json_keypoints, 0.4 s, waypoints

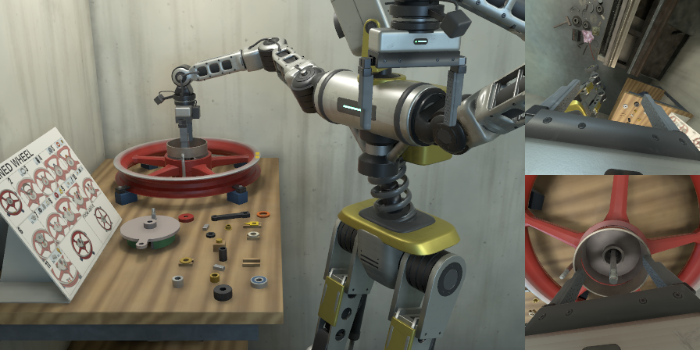R 172 -698 138, 0 0 -100, -57 -82 0, 103. L 340 350 433, 0 0 -100, 89 -46 0, 110. Base. Camera 939 884 616, -52 -79 -32, -83 56 -1
{"right": {"points": [171.7, -697.7, 258.2, 206.5, -647.1, 138.3, 137.2, -748.1, 138.1]}, "left": {"points": [340.3, 350.4, 553.1, 397.7, 319.9, 433.2, 282.4, 380.0, 433.1]}, "base": [0.0, 0.0, 0.000]}

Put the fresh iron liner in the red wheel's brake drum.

{"right": {"points": [171.3, -698.1, 256.7, 208.2, -644.2, 136.8, 134.5, -751.3, 136.5]}, "left": {"points": [340.3, 350.6, 552.9, 397.7, 320.1, 432.9, 282.4, 380.2, 432.8]}, "base": [-0.5, 0.0, 0.000]}
